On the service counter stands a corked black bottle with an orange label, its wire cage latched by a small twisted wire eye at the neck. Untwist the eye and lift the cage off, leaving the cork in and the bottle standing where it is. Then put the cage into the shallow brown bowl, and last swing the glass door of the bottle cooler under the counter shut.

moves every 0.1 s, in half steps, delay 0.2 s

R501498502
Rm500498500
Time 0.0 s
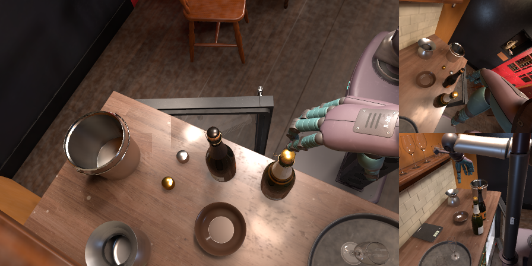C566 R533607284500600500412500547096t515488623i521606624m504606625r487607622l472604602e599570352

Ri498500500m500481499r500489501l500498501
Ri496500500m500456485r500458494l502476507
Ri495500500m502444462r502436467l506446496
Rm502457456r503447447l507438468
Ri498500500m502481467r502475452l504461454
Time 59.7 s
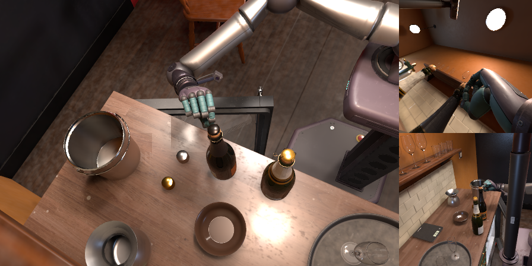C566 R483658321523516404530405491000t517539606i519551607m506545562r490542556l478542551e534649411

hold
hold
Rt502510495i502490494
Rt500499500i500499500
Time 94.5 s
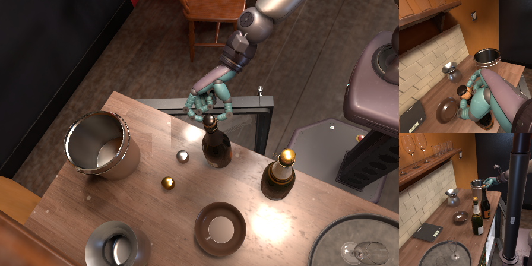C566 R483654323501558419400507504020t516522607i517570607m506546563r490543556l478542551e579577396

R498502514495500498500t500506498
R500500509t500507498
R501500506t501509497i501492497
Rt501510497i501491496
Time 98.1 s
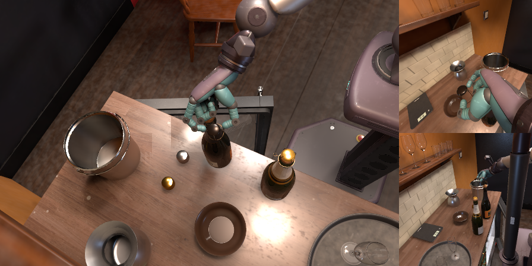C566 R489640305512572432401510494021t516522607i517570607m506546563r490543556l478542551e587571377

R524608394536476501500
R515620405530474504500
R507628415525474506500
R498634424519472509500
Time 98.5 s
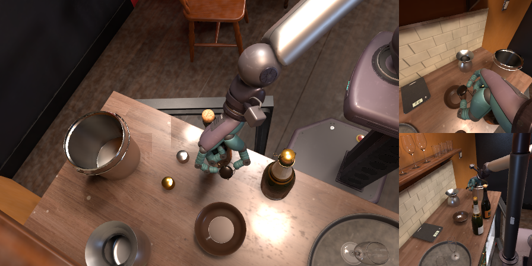C566 R493656289520584449402513484020t516522607i517570607m506546563r490543556l478542551e576574368

R491638429514472511500t502507498i501493497
R483640435509470515500t502508498i502492497
R478642442506470517500t502510497i502491496
R472640449504468522500t501511497i502490496
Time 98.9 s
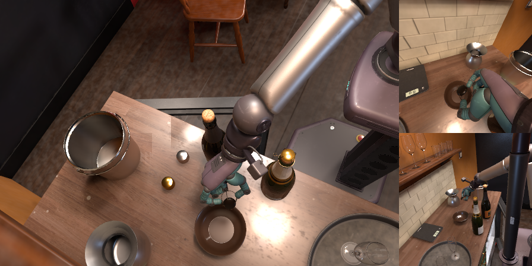C566 R491677278523589460405511471021t517522607i517570607m506546563r490543556l478542551e562583359

R468638455504468522500t501512496i502489495
R469630462504470522500t501514496i502488495
R473616471504474522500
R482592480504478518500
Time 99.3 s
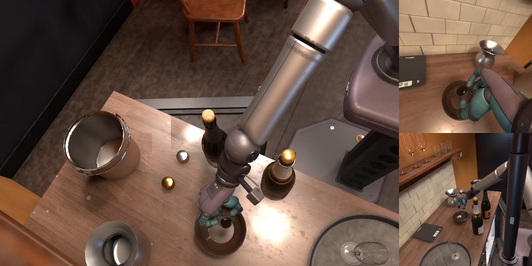C566 R487696271520592466410503457021t517522607i518570607m506546563r490543556l478542551e550593356

R490566489504484514500
R496540495504490509500t500512496i501489495
Rt500508497i500493497
Rt501506498i501494498
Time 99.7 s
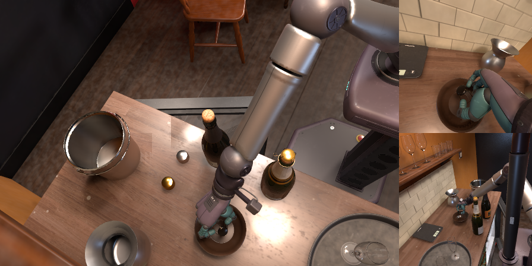C566 R483711268515594470416496446020t517522608i517570607m506546563r490543556l478542551e539607353

R503500501t501506498
hold
hold
R504512500
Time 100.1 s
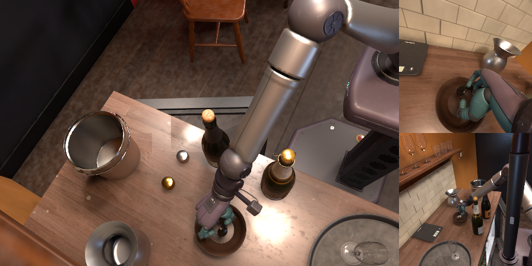C566 R483712268514595471416496445020t517522608i517570607m506546563r490543556l478542551e539608353

R504528500
R504544500
R504552500
R505550502
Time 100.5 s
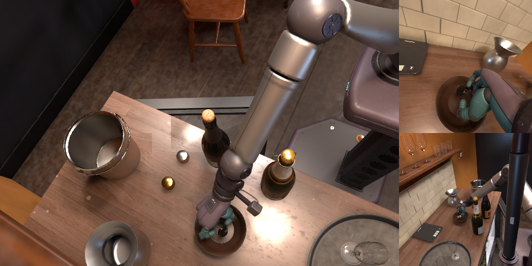C566 R483716268514595471416496445020t517522608i517570607m506546563r490543556l478542551e538610352

R505542502
R503532503
R503522501
R503512501
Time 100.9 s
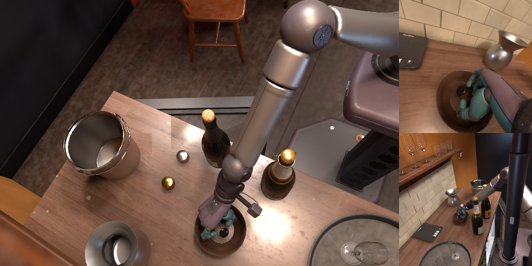C566 R483723268514595471416496445020t517522608i517570607m506546563r490543556l478542551e536614351

hold
hold
hold
Rt500503499i500497499
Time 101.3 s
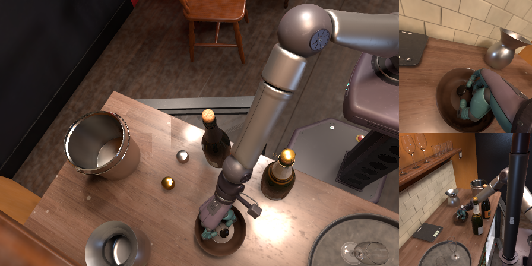C566 R483725268514595471416496445020t517522608i517570607m506546563r490543556l478542551e535616351

Rt500501500i500499500
Rt500498500i500502500
Rt500496500i500504500
hold
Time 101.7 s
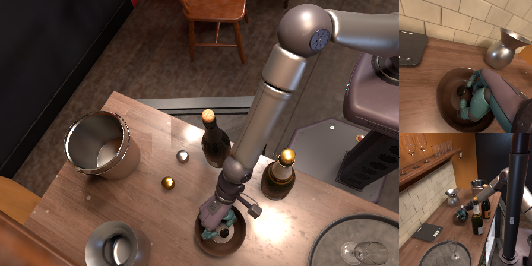C566 R483725268514595471416496445021t517522608i517570607m506546563r490543556l478542551e535616351

Rt500498499m500499505r500500503l501498503
Rm500498507r500499504l500499503
Ri499500500m500498507r500498507l500499504
R503494501t499501499m500499507r500499504l500499502
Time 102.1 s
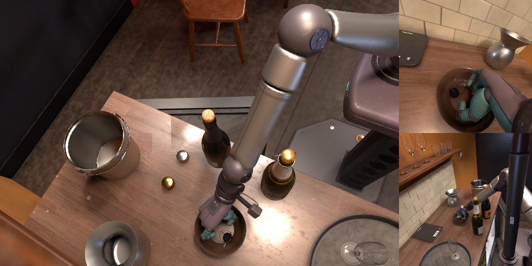C566 R483725268514595471416496445025t517519607i517574607m506545565r490542557l478541552e535616351

R501484502r500501504l501497504
R502470504r500500502l501499504
R502452504r500500502
R502438504m500500501l500500502
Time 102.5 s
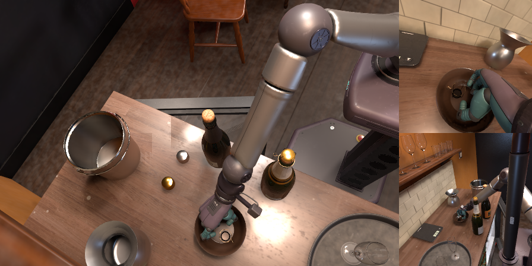C566 R483723268514595471416496445024t516520606i516574607m506543573r490542564l479539558e535615351

R502426504r500499501l500500501
R502426504r500499501
R502434504
R502450504r500500501
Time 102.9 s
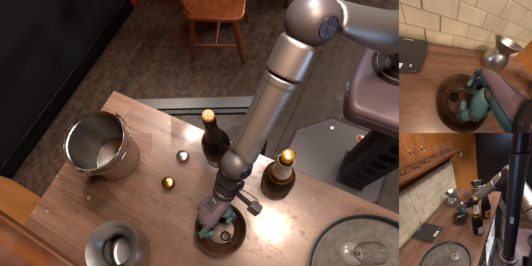C566 R483713268514595471416496445024t516520606i516574607m506543574r490541565l479539559e539608353

hold
hold
hold
hold
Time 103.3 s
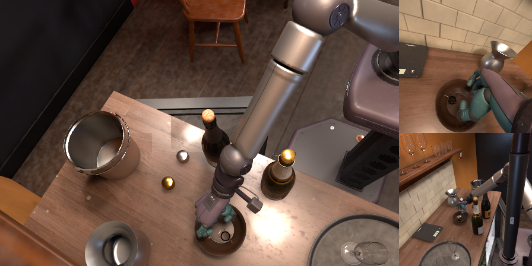C566 R483708268514595471416496445024t516520606i516574607m506543574r490540566l479539560e541605354

hold
R500464504499500498500
R495428509498502496500
R482382524498502492500
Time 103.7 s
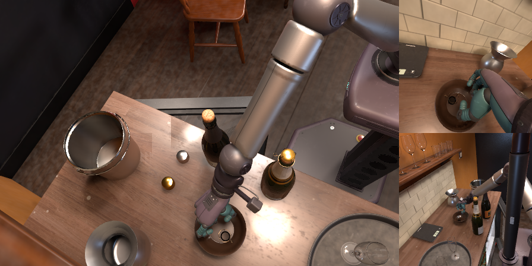C566 R483707269514595471416496445024t516520606i516574607m506543574r490540566l479539560e541604355

R471354538499504487500
R455340556501504482500
R445340572500506480500
R435352592500506480500
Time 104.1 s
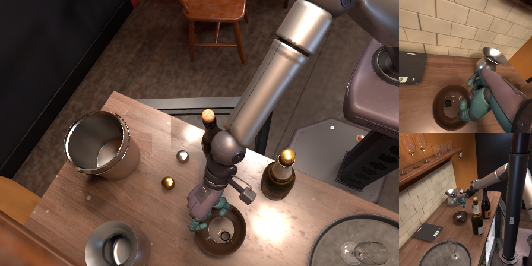C566 R480691272518594470415499447024t516520606i516574607m506543574r490540566l479539560e544599359

R427366609499508478500
R422388627497508479500
R420410641495508480500
R425446656494510483500
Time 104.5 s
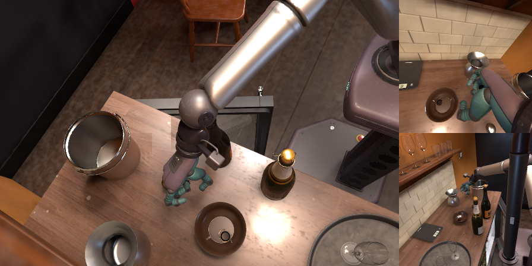C566 R468666288527591469414509450024t516520606i516574607m506543574r490540566l479539560e547595370

R433480668491510486500
R449524671490512489500
R466556670488512492500
R490590659484514494500
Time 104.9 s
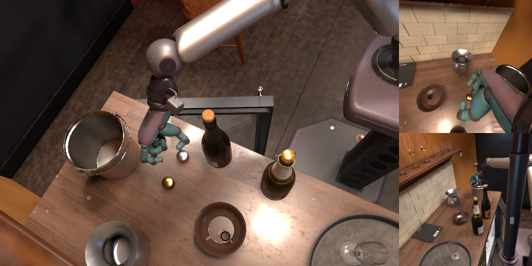C566 R458661312533587464412514455024t516520606i516574607m506543574r490540566l479539560e545599381

R510612650481514498500
R529628634478514499500
R547638619477514502500
R562648601473516504500
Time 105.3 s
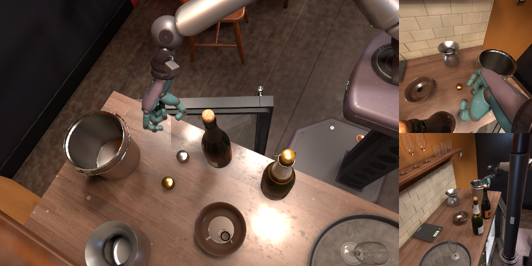C566 R457676335532583454409513460024t516520606i516574607m506543574r490540566l479539560e545604398

R575654582474516506500
R584658553471516505500
R586658524471516505500
R578646492472514502500
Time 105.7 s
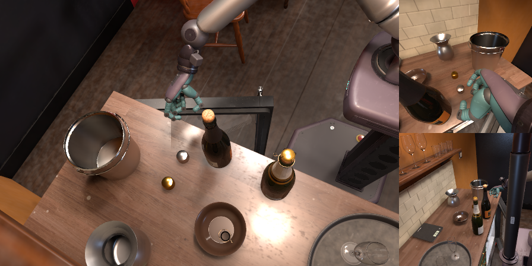C566 R466699349526576440406505466024t516520606i516574607m506543574r490540566l479539560e550616419

R565626470476514500500
R547596458482510499500
R531570462486508498500
R518542472
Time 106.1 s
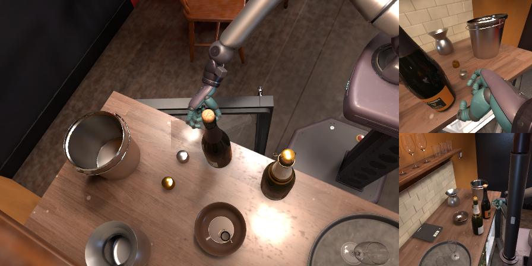C566 R477720346521567429404501472024t516520606i516574607m506543574r490540566l479539560e552637432

hold
hold
hold
hold
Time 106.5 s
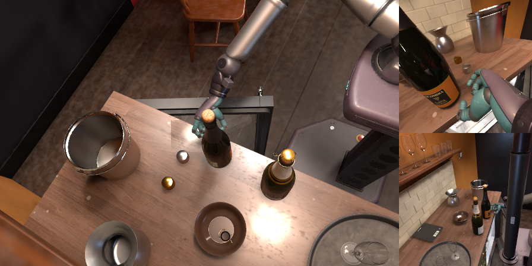C566 R478725342520564426403500474024t516520606i516574607m506543574r490540566l479539560e552644434

R506498489
R508500479
R511500471
R511500471
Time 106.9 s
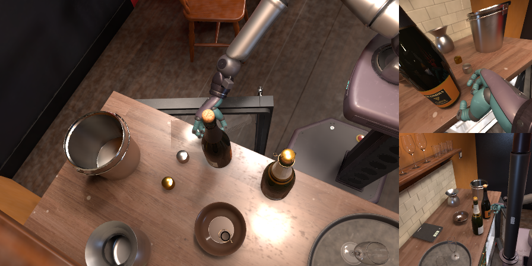C566 R479725341520564426403500474024t516520606i516574607m506543574r490540566l479539560e552644433

R510498473
R509498476
R510498478
R510498478
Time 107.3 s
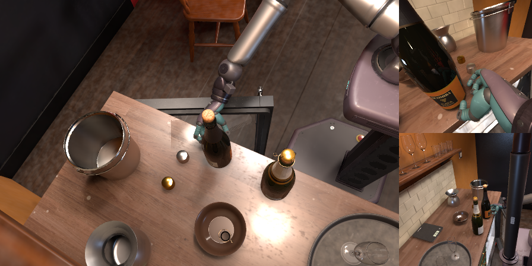C566 R480725337520564426403500474024t516520606i516574607m506543574r490540566l479539560e551645432

R509498476
R511498471t501499501
R511500466t502499501
R514500463t503499501
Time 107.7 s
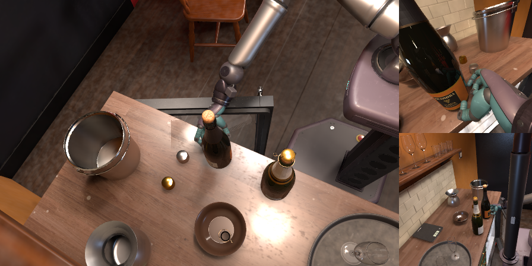C566 R481725334520564426403500474024t514520606i516574607m506543574r490540566l479539560e550645432

R514500463
R514500463t503500501
R513498465t503500501i500499501
R513498467
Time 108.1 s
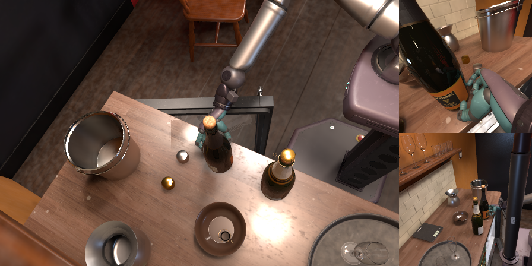C566 R482725330520564426403500474025t516519606i516575607m506543574r490540566l479539560e549646431

R511498471t501502500i500498500
R511498475t501504499i501496499m500500498r500500498l500500498
R509498481m500500497r500500497
R508498483t501504499m500500497l501500497
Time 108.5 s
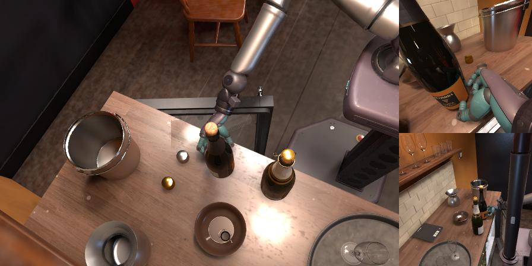C566 R483725326520564426403500474025t516519606i516575608m506543574r490540566l479539559e547646429

Rm500500497r500500497
Rm500500497r500500497l501501498
Rm500500497l500501498
Ri500496499r499501498
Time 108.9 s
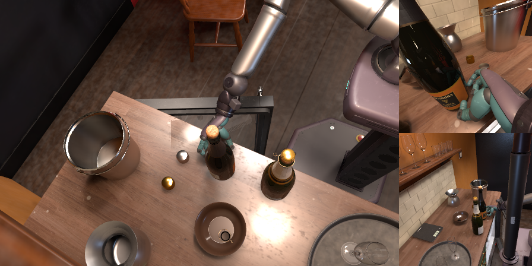C566 R483725325520564426403500475023t515521606i516574607m506543571r490540562l479539557e547647429

Rt501502500m500501498l500501498
Rt501503500m500501498r500501498
R503496503t500501501i500498500
R499490522497502497500m501500500r500501500
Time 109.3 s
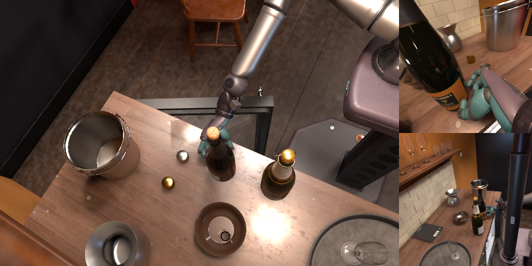C566 R483725324520564426403500474020t516523605i517572607m506544567r490541560l479541554e547647429

R496482548494502492500i500499500m500500502r500500502l500499501
R497476588491504486500t500496500i499503500m500499508r500497504l501498506
R502474618489504481500i499504501r500497504
R515476641487504477500r500498503l500499504
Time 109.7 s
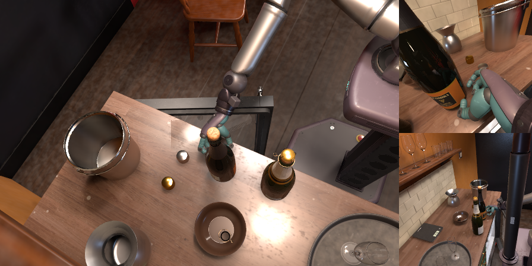C566 R483723329521562424403503475020t516523606i517571607m506544569r490541561l479540555e549645431

R527482653486502474500r500500502
R538490659485504472500
R545500662484506470500r500501501
R546512662482510471500r500501501
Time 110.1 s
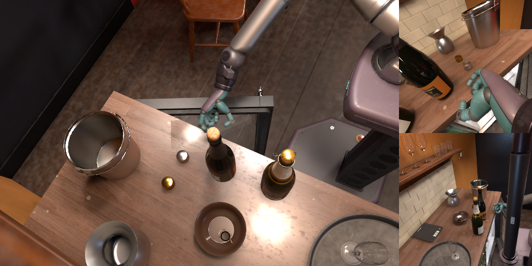C566 R486720351527553420404513477024t516519606i516575608m506543574r490539565l479539559e559639438

R545524660480512472500
R542542657477516473500
R538558652473520475500
R531580642471524476500
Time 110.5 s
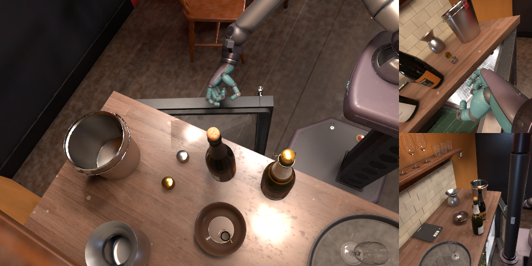C566 R493723375529540413405526481024t516519606i516575608m506543574r490540565l479539559e569640445

R524600628469528477500
R515618599469528477500
R509626566470526479500
R505614529476520482500
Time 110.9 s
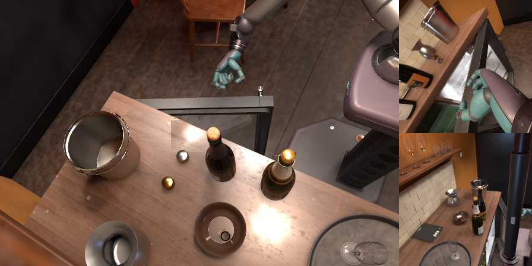C566 R496736396520522405407535489024t516519606i516575608m506543574r490540565l479539559e575655449

R502594499483514486500
R501560488490508492500
hold
hold
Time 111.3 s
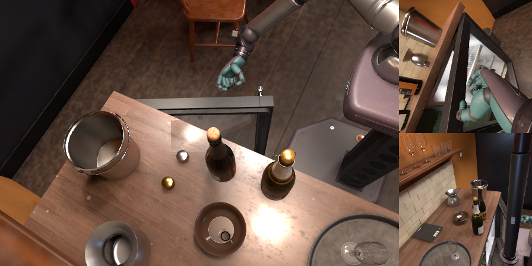C566 R496751399513510401409541492024t516519606i516575608m506543574r490540566l479539559e574671447

R501502497
hold
hold
hold
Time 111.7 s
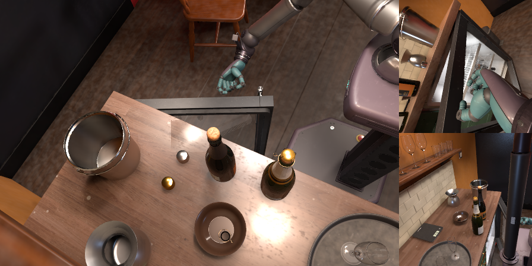C566 R496752398512509401410542493024t516519606i516575608m506543574r490540566l479539559e574672447

hold
R499498498
R498498496
hold
